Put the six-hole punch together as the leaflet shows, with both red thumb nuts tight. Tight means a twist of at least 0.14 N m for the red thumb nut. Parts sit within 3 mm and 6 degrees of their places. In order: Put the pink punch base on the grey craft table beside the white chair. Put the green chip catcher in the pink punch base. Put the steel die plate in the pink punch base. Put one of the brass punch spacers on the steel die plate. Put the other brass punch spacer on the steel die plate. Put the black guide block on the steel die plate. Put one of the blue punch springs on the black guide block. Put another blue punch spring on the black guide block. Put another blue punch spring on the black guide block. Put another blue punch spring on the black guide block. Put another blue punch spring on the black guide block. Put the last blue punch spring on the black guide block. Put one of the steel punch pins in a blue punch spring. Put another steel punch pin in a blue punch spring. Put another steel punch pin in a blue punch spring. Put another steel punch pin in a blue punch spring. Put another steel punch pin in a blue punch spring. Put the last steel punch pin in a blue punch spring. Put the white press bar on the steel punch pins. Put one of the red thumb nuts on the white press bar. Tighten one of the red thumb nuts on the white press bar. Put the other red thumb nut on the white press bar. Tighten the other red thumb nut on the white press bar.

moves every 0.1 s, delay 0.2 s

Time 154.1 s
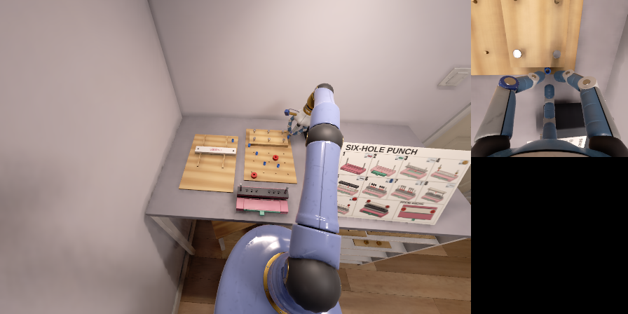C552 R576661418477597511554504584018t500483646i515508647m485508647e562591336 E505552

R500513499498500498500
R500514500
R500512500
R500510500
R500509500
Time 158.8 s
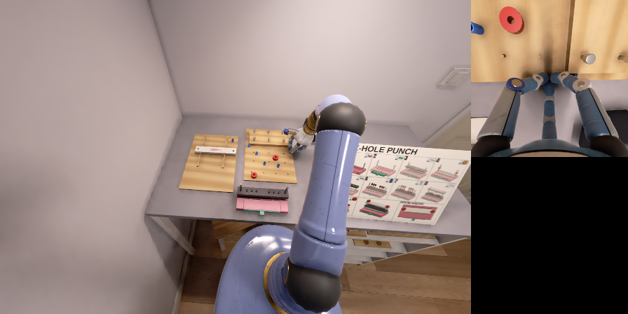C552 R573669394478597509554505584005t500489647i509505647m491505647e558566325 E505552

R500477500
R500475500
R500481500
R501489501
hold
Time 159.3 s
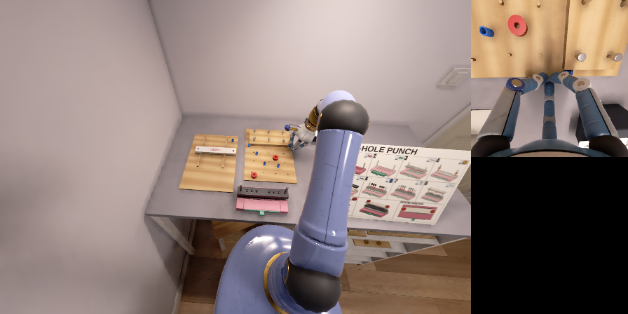C552 R573661394478597509554504584005t500489647i509505647m491505647e557562322 E505552

hold
hold
R499500500496505499500t500498500i502501500m498501500
R499500501493509498500t500493500i507504500m493504500
R498499503491512497500t500487500i511507500m489507500
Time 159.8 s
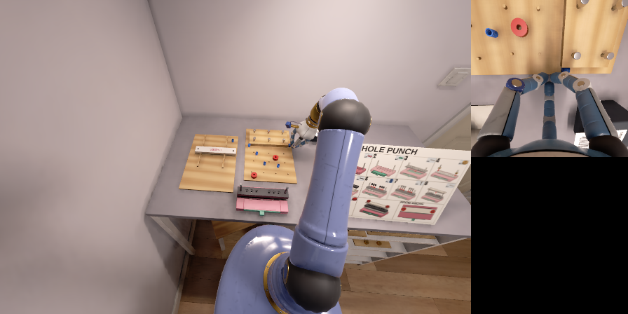C552 R573659394479597507557506582006t500489647i510505647m490505647e556563323 E505552

R498499503490513497500t500484500i514509500m486509500
R499500503489513498500t500483500i516509500m484509500
R499500503490512498500t500483500i516509500m484509500
R499500503490512497500t500483500i516509500m484509500
R498499503490513497500t500483500i516509500m484509500
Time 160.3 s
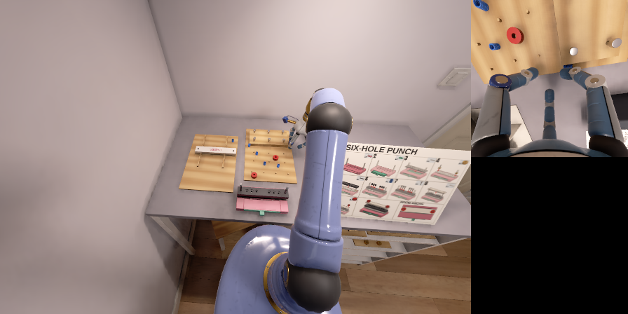C552 R573659395483598493574517565051t500465647i529517647m471517647e553570329 E505552

R499500503489513498500t500484500i515509500m485509500
R499500503490512498500
R500500502492511498500t500495499
R500500501494508498500
R500500500497504499500
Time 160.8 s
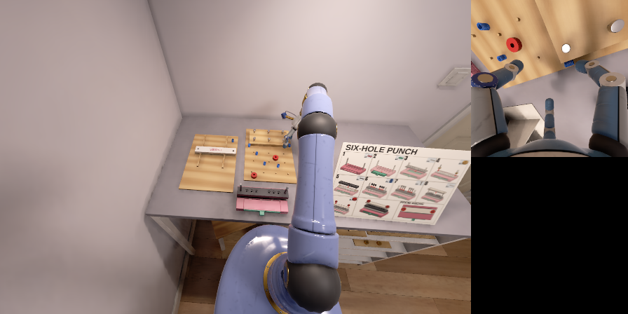C552 R572658396485597479588523542094t500444647i548528647m452528647e553582335 E505552

hold
hold
hold
hold
R500508500
R501515500499500501500
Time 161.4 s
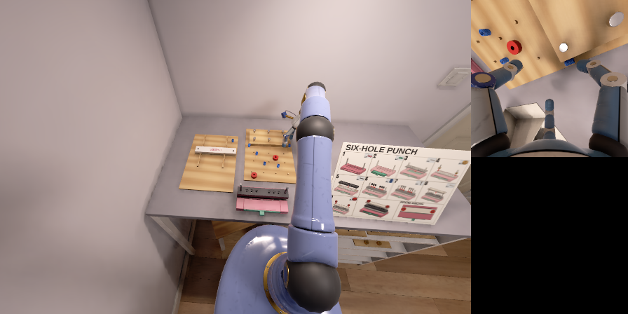C552 R572659396485596477589523539095t500444646i548528647m452528647e553584335 E505552

R501516499
R501513498500500500500
R500508495
R499503492
R499500490
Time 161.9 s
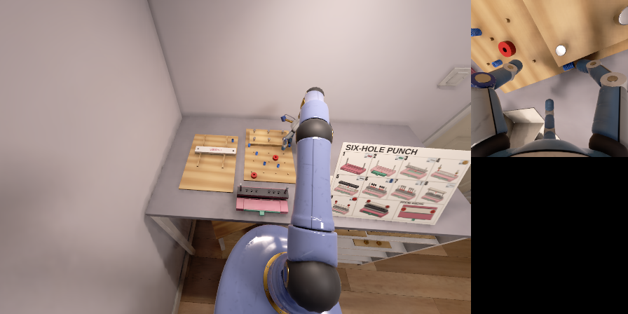C552 R573665395484596477589524538096t500444646i548528647m452528647e554586336 E505552

R499500490
R499500490
R499500489
R499500489
R499499489i499499500
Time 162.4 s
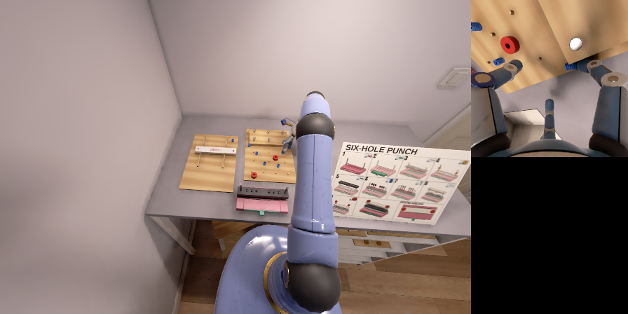C552 R572666390484596477589524539096t500444646i549528647m452528647e551578334 E505552

R500499489
R500499491
R500494497
R500489502
R500486504
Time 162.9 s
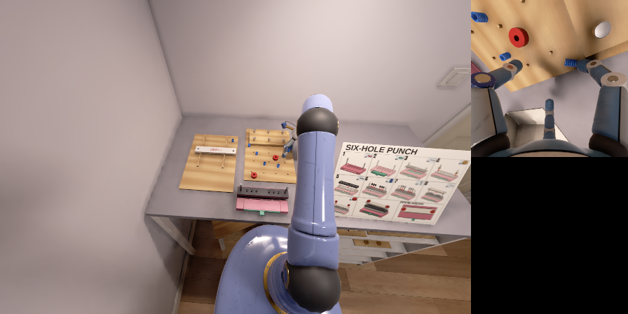C552 R572665385484596477589524539095t500444646i549528647m452528647e550574331 E505552

R500486503
R500491501
R501497500
hold
R500500500
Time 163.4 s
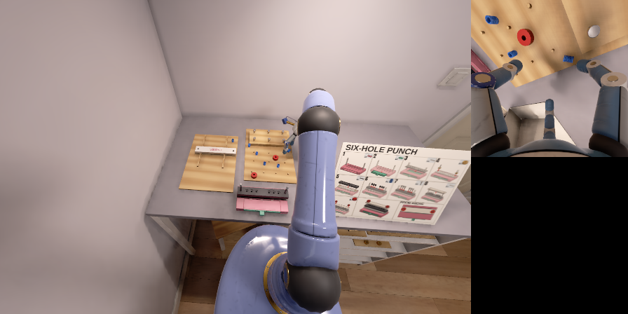C552 R572659386485596477589524539095t500444646i548528647m452528647e550573331 E505552

R499500500501499500500t500502500i498499500m502499500
R498498502503494499500t500508500i493496500m507496500
R497497505506488499500t500511500i490494500m510494500
R495495507508484498500t500510500i490494500m510494500
R495494508509482497500t500511500i490494500m510494500
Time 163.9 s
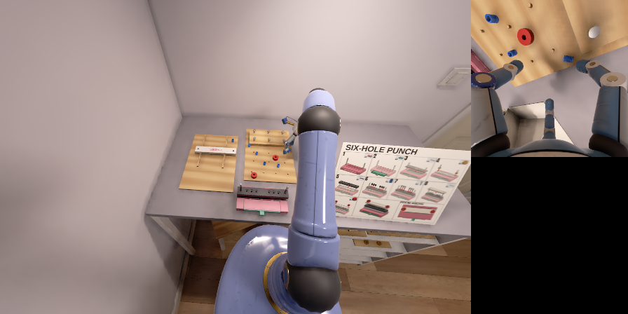C552 R572659387487597479587522545086t500449646i544525647m456526647e549571330 E505552

R495495508510481497500t500511500i489494500m511494500
R495497508510481497500t500512500i489494500m511494500
R496502506509483497500t500512500i489494500m511494500
R497508503507486497500t500512500i489494500m511493500
R499512502506489498500t500512500i489494500m511493500
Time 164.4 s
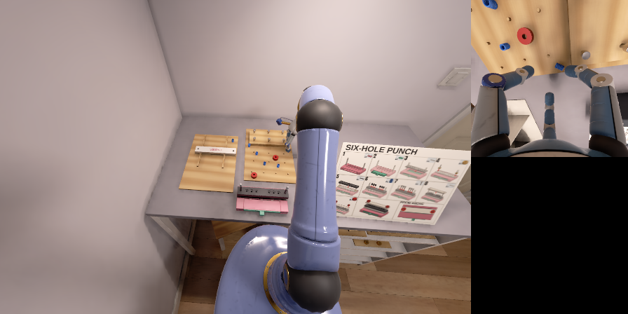C552 R569657392496600493567508574049t500467646i528516647m472517647e546564325 E505552

R500511501504492498500t500503499i496498498m504497498
R500507500502496499500t500506498i491495496m509495496
Rt500501500i500499500m501500500
Rt500503500i497498500m504498500
Rt500504499i495497498m506497498
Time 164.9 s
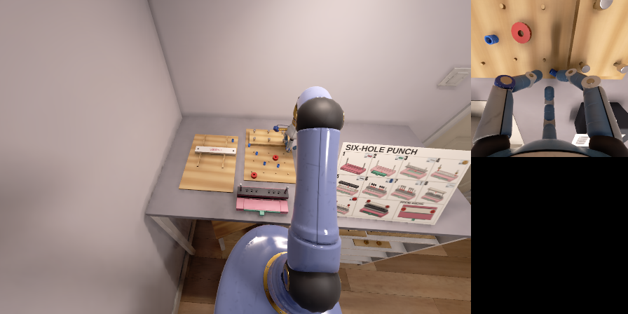C552 R569663393500600500555500583021t500480645i516509645m484509645e545563325 E505552

R500500500t500501501i500500501m500500501
R500505500500499500500t500501500i499500500m501500500
R500511499500498500500t500498501i503502502m496502502
R501513499
R501511500
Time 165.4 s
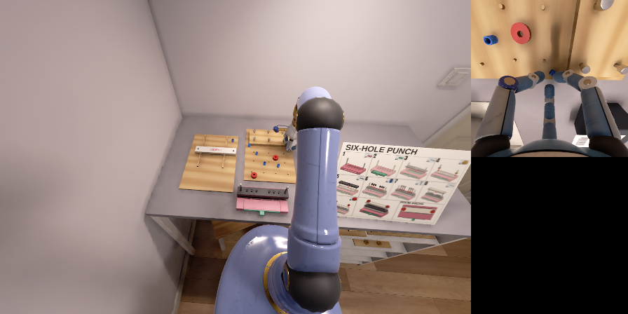C552 R569664393500600500554500584017t500483646i514508645m487508645e545563325 E505552

R500506500
hold
hold
hold
R500500500
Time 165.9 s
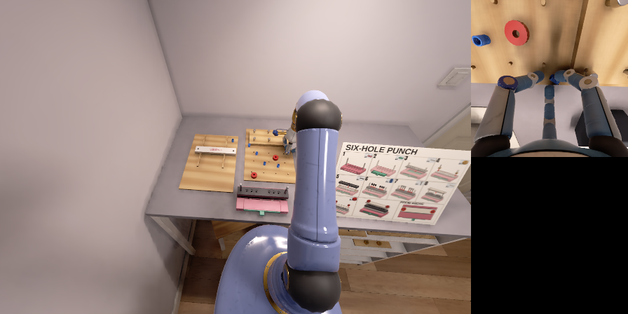C552 R569668393500600500554500584021t500481646i516509646m484509646e546565326 E505552

R500501500
R500502500
R500502500
R500502500
R500502500
R500502500
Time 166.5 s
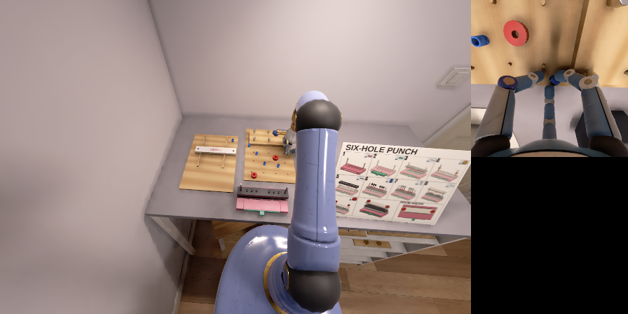C552 R569669393500600500554500584021t500481646i516509646m484509646e546565327 E505552

R500502500
R500500500
R500499500
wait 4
Ri499500500m501500500
Rt500504500i496498500m504498500
hold
Rt500504500i496498500m504497500
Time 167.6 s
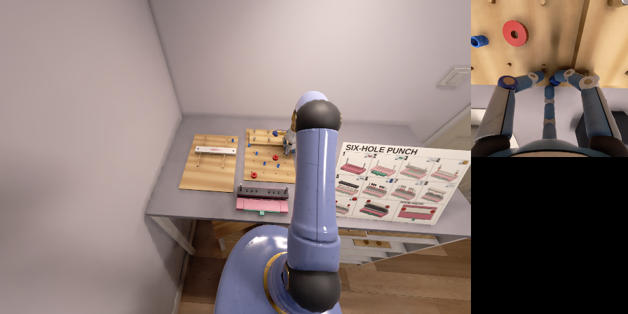C552 R569669393500600500554500584020t500481646i516509646m484509647e546565327 E505552

Rt500504500i496498500m504498500
Rt500501500i499499499m502499499
Rt500503498i495497497m505497497
Rt500503498i494496496m506496496
Rt500504498i493497497m506497497
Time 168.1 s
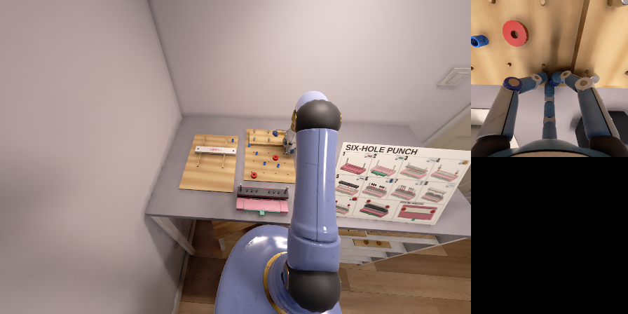C552 R569669393500600500554500584010t500487646i512506646m489506646e546565327 E505552

hold
hold
Rt500502499i494498497m507498497
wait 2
R500500499500499500500t500501500
hold
R500500500
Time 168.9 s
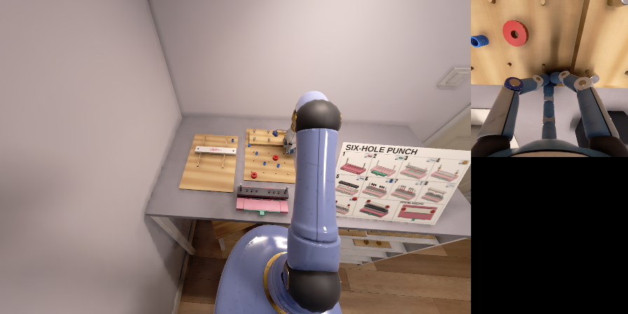C552 R569669393500600500553500585003t500491644i510504645m491504645e546565326 E505552

Rm506498497
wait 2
R500498500
R500496500
R500493500
R500489500
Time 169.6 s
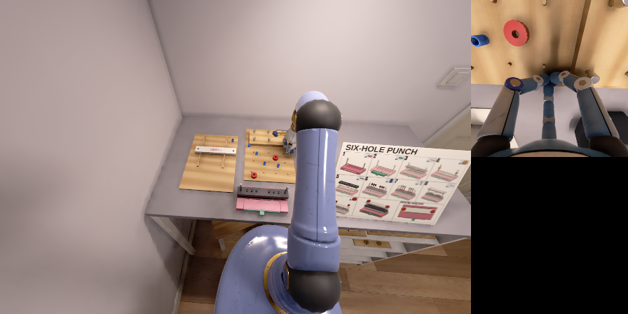C552 R569668393500600500553500585003t500491644i510504645m491503645e546565326 E505552

R500488500
R500488500
R500492500
hold
hold
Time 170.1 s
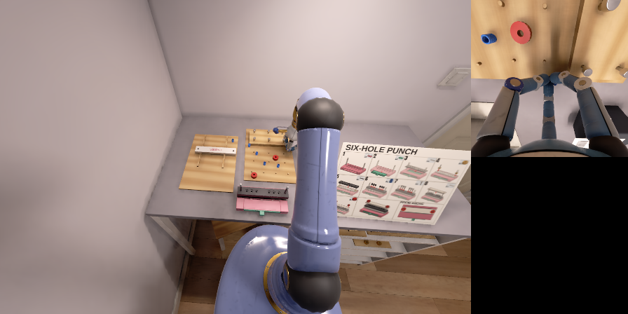C552 R569663393500600500553500585003t500491644i510504645m491503645e545562325 E505552

Rt500497499
Ri495499498m505499498
hold
Rt500497500
Rt500496500
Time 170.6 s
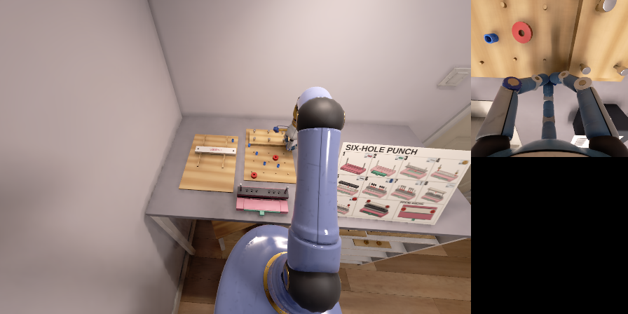C552 R569663393500600500553500585005t500489643i510504645m491503645e545563325 E505552

Rt500496501
Rt500496501
hold
hold
R498490499498495501500
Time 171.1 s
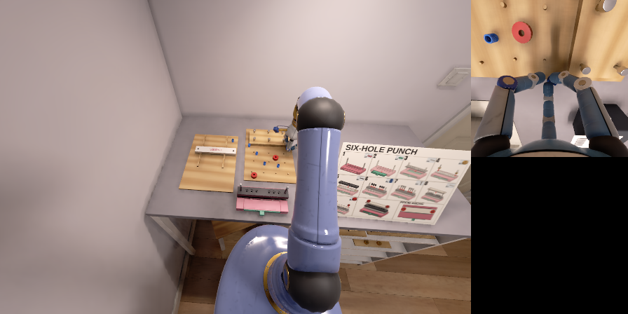C552 R569663393500600500553500585009t500483644i510503645m491503645e545563325 E505552

R495482497495488501500
R486485494491480500500
R477494491487475499500
R472499489485473498500
R471502487485473497500
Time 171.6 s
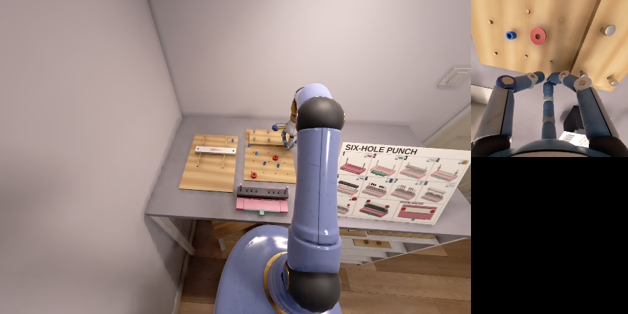C552 R563657390501599488529511595009t500482644i510503645m491503645e544563325 E505552

R470504486486472497500
R470503487486473497500
R470503487485473497500
R470503487486473497500
R469504487486473497500
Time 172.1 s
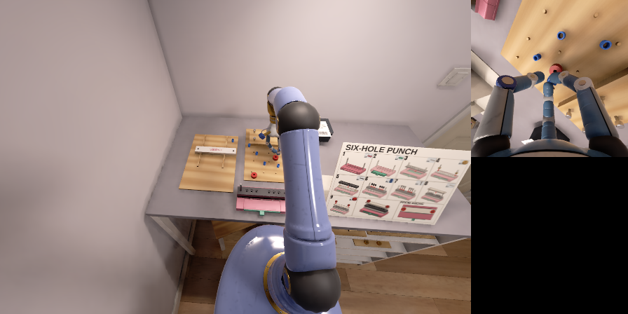C552 R546658382521591465476539589009t500482644i510504645m491503645e533569329 E505552

R469503486486473497500
R469504486485472497500
R470504485486472496500
R469504485491473492500
R469503484496473488500
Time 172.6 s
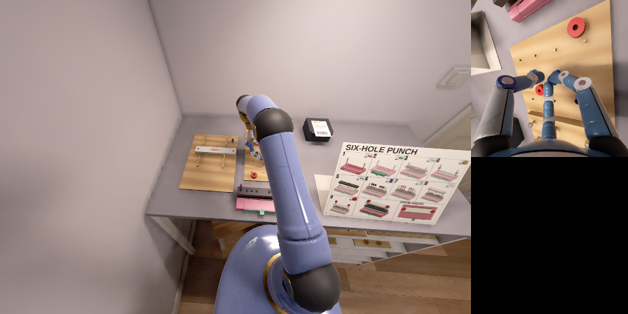C552 R531660374546579461442561554009t500482644i510503645m491503645e520574329 E505552

R469503484498473486500
R470503484499473485500
R470503484499472485500
R470503483498472486500
R470504483498473486500
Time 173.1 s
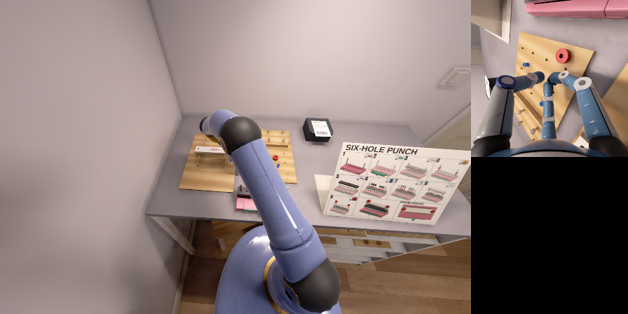C552 R517661368576564487440576523009t500482644i510503645m491503645e499572319 E505552

R471504484499473486500
R471504484499473486500
R472503483499473486500
R474503484499475487500
R478503487499478488500
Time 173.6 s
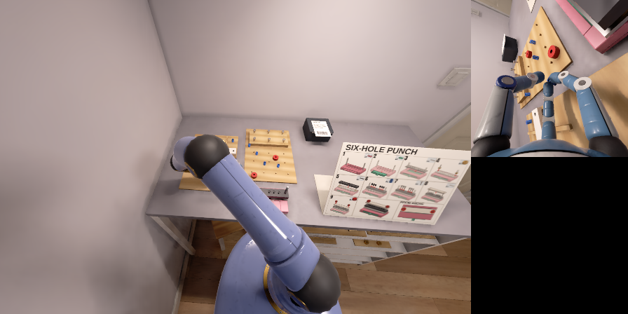C552 R501662361586542528458590494009t500482644i510503645m491503645e483574305 E505552

R485506491499485492500
R492508495499492496500
R497506499500497498500
hold
hold
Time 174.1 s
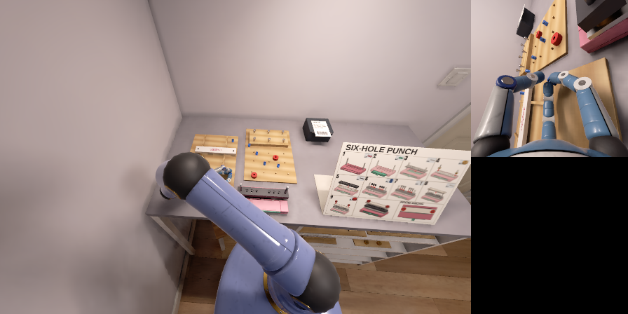C552 R493665357582532548473595484009t500482644i510503645m491503645e476577298 E505552

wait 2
R501501500
R501502500
R500502500
R500502500500500501500
R500502500
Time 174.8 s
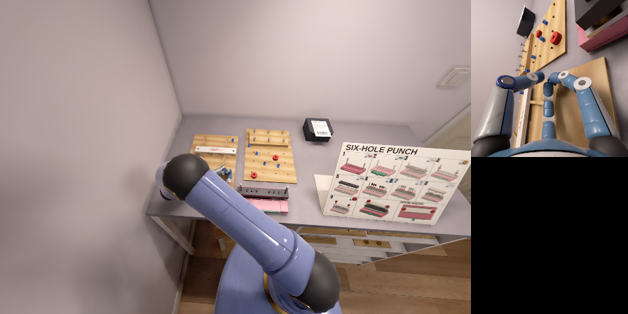C552 R493666357582532548473595484009t500482644i510503645m490503645e476578298 E505552

R500502500
R500502500
R500502500
R501502500
R500502500
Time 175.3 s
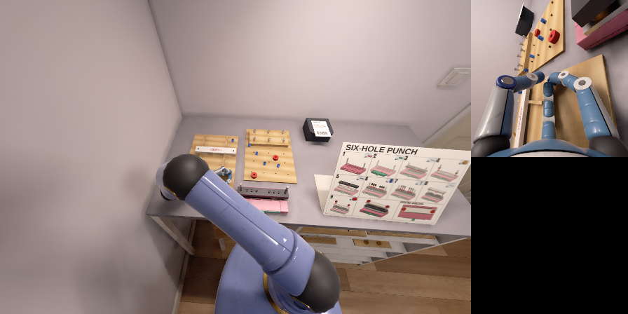C552 R493667357582532548472595484009t500482644i510503645m490503645e475579299 E505552

R500502500
R500502500
R500500500
R500499500
hold
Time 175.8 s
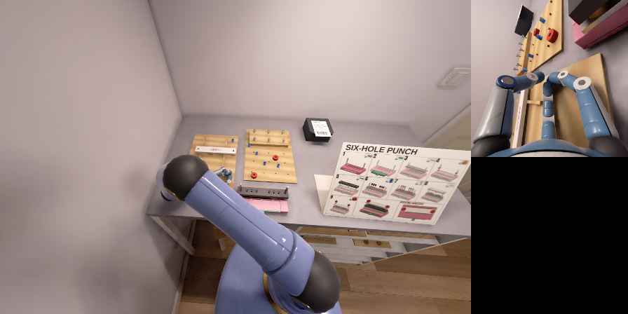C552 R493668357582532548472595484009t500482644i510502645m491502645e475579299 E505552

hold
hold
hold
hold
R499499499
